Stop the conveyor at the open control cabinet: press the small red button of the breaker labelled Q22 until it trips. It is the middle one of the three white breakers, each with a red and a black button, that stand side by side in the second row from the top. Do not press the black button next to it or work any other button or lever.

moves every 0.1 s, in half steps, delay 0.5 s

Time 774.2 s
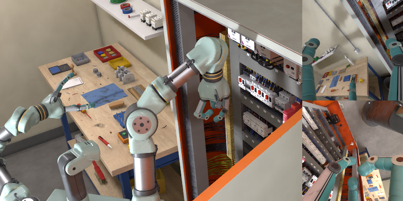C530 R526706577502599512414495550009t500500646i516509608m484509608e470687554 L403719658574507567566513426142t500582647i571459647m429459647e308759634

R546498526523538485500
R542498531522538484500
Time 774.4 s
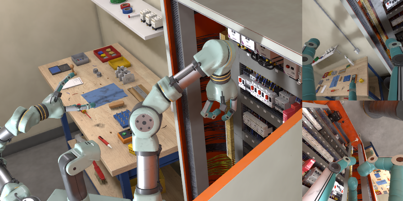C530 R532706578505598520420492560009t500500646i516509608m484509608e473689558 L403719658574507567566513426142t500582647i571459647m429459647e308759634

R539500535521538481500
R533502539521538478500
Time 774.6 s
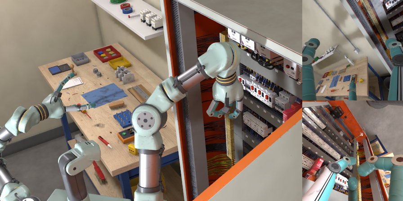C530 R538706579511596526428490568009t500500646i516509608m484509608e475691563 L403719658574507567566513426142t500582647i571459647m429459647e308759634

R527504544519536477500
R524504549519536474500
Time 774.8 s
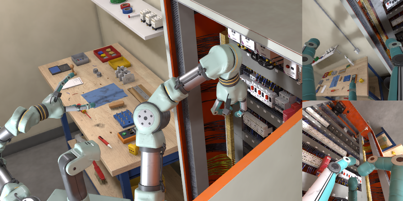C530 R542706582518593531436487576009t500500646i516509608m484509608e476693568 L403719658574507567566513426142t500582647i571459647m429459647e308759634

R520506554519534474500
R518510557518534471500
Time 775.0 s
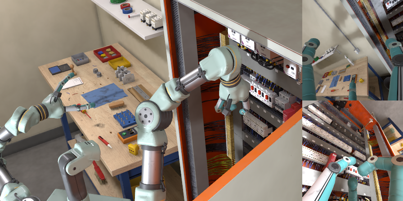C530 R546706585526590534444485582009t500500646i516509608m484509608e477697575 L403719658574507567566513426142t500582647i571459647m429459647e308759634

R513516561517532470500
R509520566515530469500e509620586
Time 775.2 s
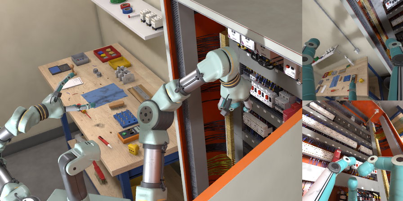C530 R549706588536586536453483587009t500500646i516509608m484509608e477703582 L403719658574507567566513426142t500582647i571459647m429459647e308759634

R506522571515530466500
R500526574513528465500
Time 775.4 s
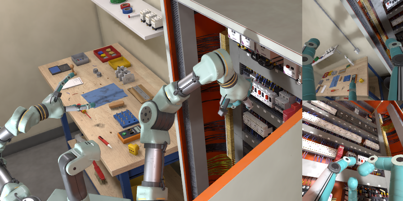C530 R551707593546581536461482590009t500500646i516509608m484509608e478710590 L403719658574507567566513426142t500582647i571459647m429459647e308759634

R497530579513526462500
R494536582509524460500
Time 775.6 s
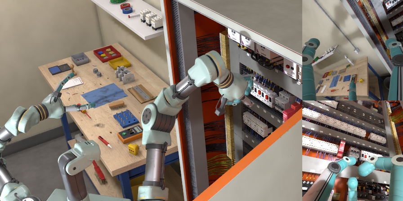C530 R553707599556575535469480593009t500500646i516509608m484509608e479718598 L403719658574507567566513426142t500582647i571459647m429459647e308759634

R492540586509522460500
R488546588508520459500
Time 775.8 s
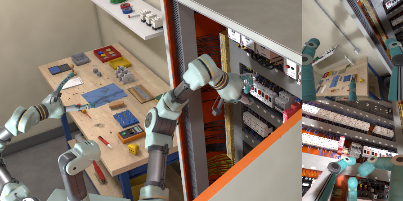C530 R554709605566567532476478595009t500500646i516509608m484509608e479729605 L403719658574507567566513426142t500582647i571459647m429459647e308759634

R484550590508518459500
R483552589505516459500
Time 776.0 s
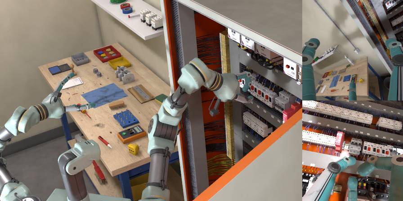C530 R554711611576558529482477596009t500500646i516509608m484509608e481741610 L403719658574507567566513426142t500582647i571459647m429459647e308759634

R482552583504514461500
R485548568505510466500
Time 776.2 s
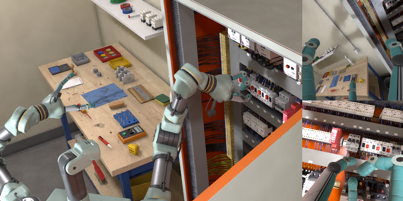C530 R553714619584548524486476596009t500500646i516509608m484509608e485755614 L402719658574507567566513426142t500582647i571459647m429459647e308759634

R488540553504508474500
R494524533503504482500
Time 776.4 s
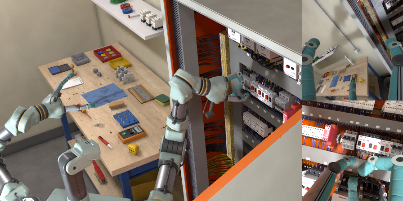C530 R552718627591536520489476596009t500500646i516509608m484509608e489768615 L403719658574507567566513426142t500582647i571459647m429459647e308759634

R497510515
hold
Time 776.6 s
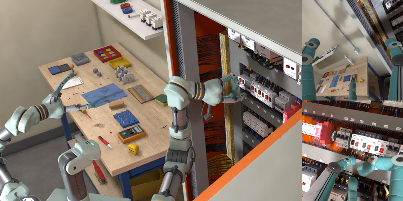C530 R551722635596525515491476597009t500500646i516509608m484509608e493778614 L403719658574507567566513426142t500582647i571459647m429459647e308759634

hold
hold
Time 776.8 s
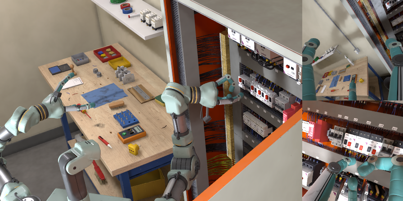C530 R549726641598514512491476597009t500500646i516509608m484509608e497785612 L403719658574507567566513426142t500582647i571459647m429459647e308759634

hold
hold
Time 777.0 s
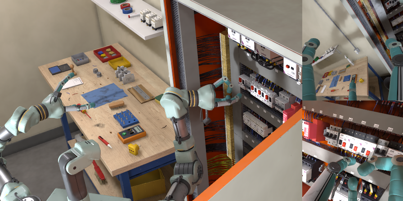C530 R549728644599509511492475597009t500500646i516509608m484509608e498787611 L403719658574507567566513426142t500582647i571459647m429459647e308759634

R504498495
R504496491
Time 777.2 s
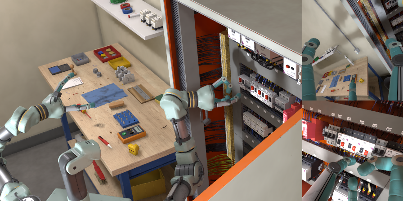C530 R548728645599509511491475597009t500500646i516509608m484509608e498787611 L403719658574507567566513426142t500582647i571459647m429459647e308759634

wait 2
R502496494
hold
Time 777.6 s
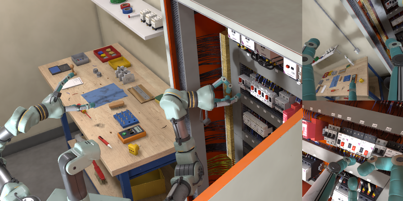C530 R548728645599509511491475597009t500500646i516509608m484509608e498787611 L403719658574507567566513426142t500582647i571459647m429459647e308759634

hold
R527502497
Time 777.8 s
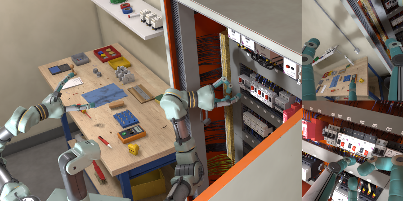C530 R549728644599509511491475597009t500500646i516509608m484509608e498787611 L403719658574507567566513426142t500582647i571459647m429459647e308759634

R552504500
R575506502
R575506505
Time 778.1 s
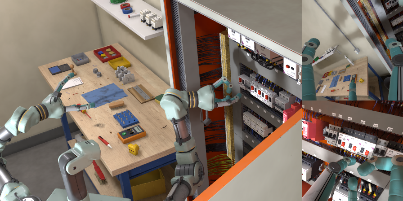C530 R549728644599509511491475597009t500500646i516509608m484509608e498787611 L403719658574507567566513426142t500582647i571459647m429459647e308759634

R562504506
R543500506
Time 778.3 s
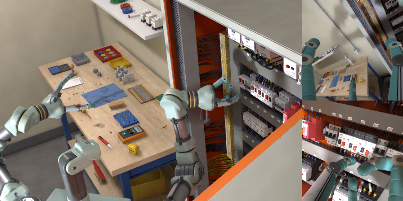C530 R549728644599509511491475597009t500500646i516509608m484509608e498787611 L402719658574507567566513426142t500582647i571459647m429459647e308759634

R525498506500500500500
R518496506
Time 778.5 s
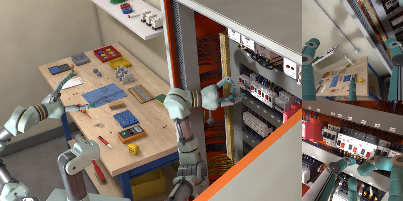C530 R555729645599509511491476597009t500500646i516509608m484509608e503787609 L402719658574507567566513426142t500582647i571459647m429459647e308759634

R515498506
R515498503
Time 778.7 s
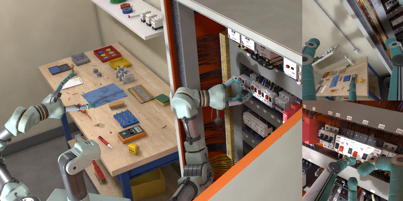C530 R562729646599509511492475597009t500500646i516509608m484509608e508786607 L403719658574507567566513426142t500582647i571459647m429459647e308759634

R513498502t500501500
hold
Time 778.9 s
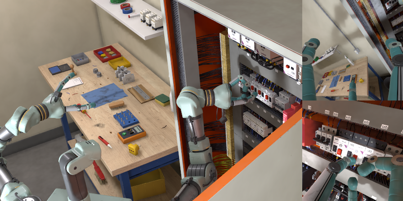C530 R565729646599509511492475597009t500500646i516509608m484509608e509785606 L403719658574507567566513426142t500582647i571459647m429459647e308759634

hold
R511500498 L507498497
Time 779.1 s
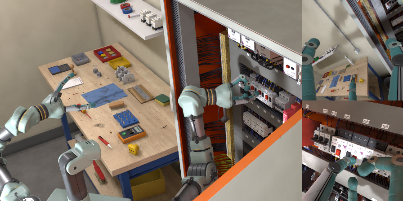C530 R565729647599509511492475597009t500499646i516509608m484509608e510785606 L402719658574507567566513426142t500582647i571459647m429459647e308759634

hold
R510500497t500502500
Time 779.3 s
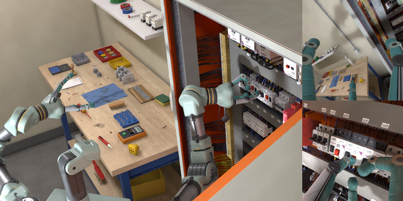C530 R566729648599509511492475597009t500499647i516509608m484509608e510784606 L402719658574507567566513426142t500582647i571459647m429459647e308759634

R497500490
R477500484
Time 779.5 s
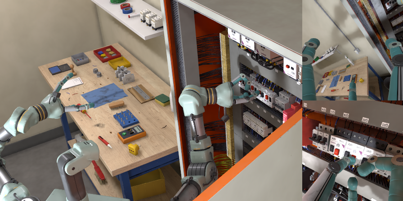C530 R566729648599509511492475597009t500499647i516509608m484509608e510784606 L402719658574507567566513426142t500582647i571459647m429459647e308759634

R442498475
R406494466
R380488465t500499500
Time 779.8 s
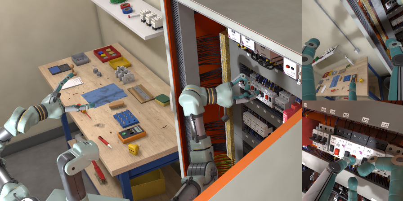C530 R566729648599509511492475597009t500499647i516509608m484509608e510784606 L402719658574507567566513426142t500582647i571459647m429459647e308759634

R372486469
R376486474
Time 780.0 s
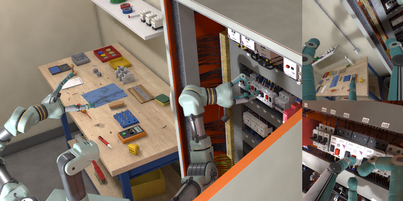C530 R565729647599509511492476597009t500501647i516509608m484509608e510785606 L403719658574507567566513426142t500582647i571459647m429459647e308759634

R389488479 L501498498
R413492484 L506498499
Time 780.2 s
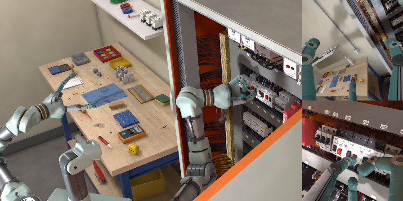C530 R559729645599509511491476597009t500501647i516509608m484509608e505787608 L404719658574507567566513426142t500582647i571459647m429459647e308759634

R438494487
R467496491
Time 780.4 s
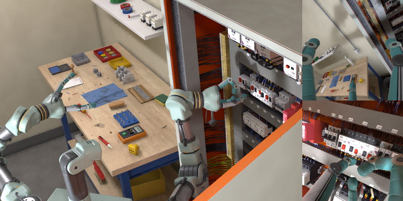C530 R547728642599509511491475597009t500500647i516509608m484509608e496788612 L403719658574507567566513426142t500582647i571459647m429459647e308759634

hold
R497498493
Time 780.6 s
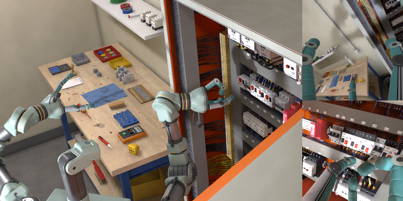C530 R537727641599509511491475597009t500500647i516509608m484509608e487789614 L402719658574507567566513426142t500582647i571459647m429459647e308759634

hold
R501498496
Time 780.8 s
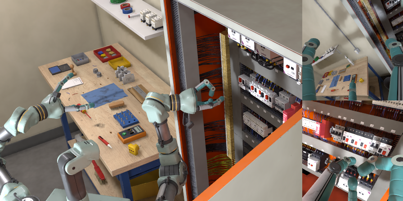C530 R530727640599509511491475597009t500500647i516509608m484509608e481789616 L402719658574507567566513426142t500582647i571459647m429459647e308759634

hold
hold
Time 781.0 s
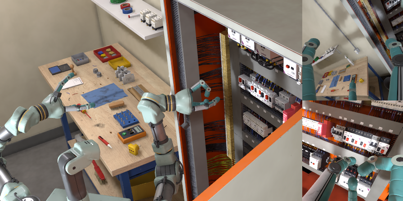C530 R528727640599509511492476597009t500500647i516509608m484509608e479789616 L403719658574507567566513426142t500582647i571459647m429459647e308759634

R502498497
R502498497
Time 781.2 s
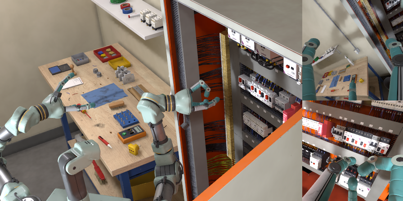C530 R528727639599509511492476597009t500500647i516509608m484509608e478789616 L403719658574507567566513426142t500582647i571459647m429459647e308759634

hold
hold
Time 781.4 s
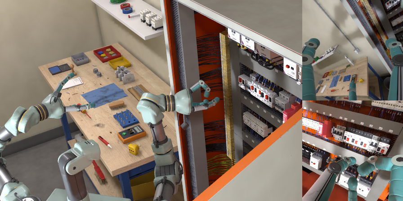C530 R528727639599509511492476597009t500500647i516509608m484509608e478789616 L403719658574507567566513426142t500582647i571459647m429459647e308759634

Rt500496502i501501504m499501504
Rt500476507i508505521m491505521
Rt500447507i529517537m471517537
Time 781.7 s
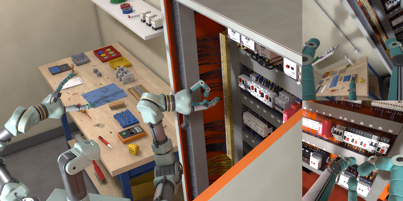C530 R528727640599509511492476597009t500500647i516509608m484509608e478789616 L403719658574507567566513426142t500582647i571459647m429459647e308759634

Rt500437501i543525533m457525533
Rt500447494i545526516m455526516
Rt500466492
Ri514508498m486508498
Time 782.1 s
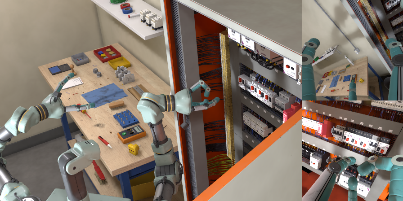C530 R528727640599509511492476597016t500493650i518510615m482511615e478789616 L403719658574507567566513426142t500582647i571459647m429459647e308759634

Ri505503499
Ri502501500m498501500
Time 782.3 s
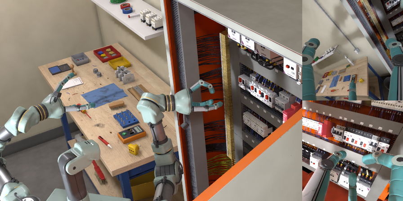C530 R528727640599509511492476597080t500452655i541524644m459524644e478789616 L403719658574507567566513426142t500582647i571459647m429459647e308759634

hold
hold
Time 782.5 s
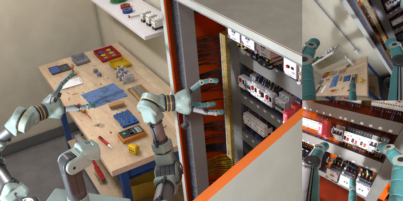C530 R528727640599509511492476597136t500425649i566538647m434539647e478789616 L403719658574507567566513426142t500582647i571459647m429459647e308759634

hold
hold
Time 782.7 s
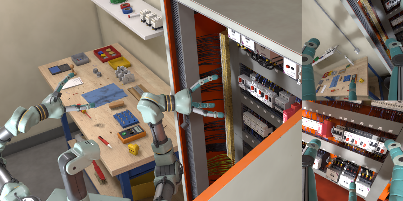C530 R528727640599509511492476597142t500418647i570541646m430541646e478789616 L403719658574507567566513426142t500582647i571459647m429459647e308759634

hold
hold
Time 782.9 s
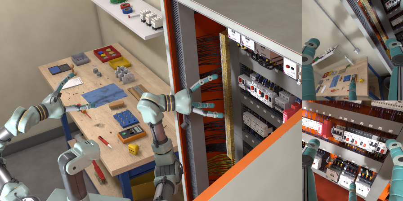C530 R528727640599509511492476597142t500418647i571541646m429541646e478789616 L403719658574507567566513426142t500582647i571459647m429459647e308759634

hold
hold
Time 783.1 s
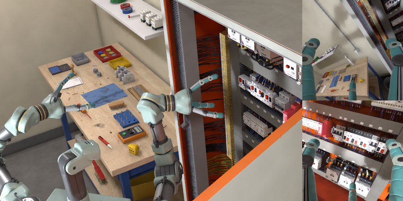C530 R528727640599509511492476597142t500418647i571541647m429541647e478789616 L403719658574507567566513426142t500582647i571459647m429459647e308759634

hold
hold
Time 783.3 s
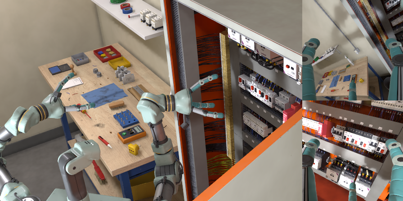C530 R528727640599509511492476597142t500418647i571541647m429541647e478789616 L403719658574507567566513426142t500582647i571459647m429459647e308759634

hold
hold
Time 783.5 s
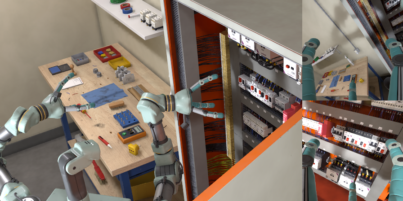C530 R528727640599509511492476597142t500418647i571541647m429541647e478789616 L403719658574507567566513426142t500582647i571459647m429459647e308759634

done
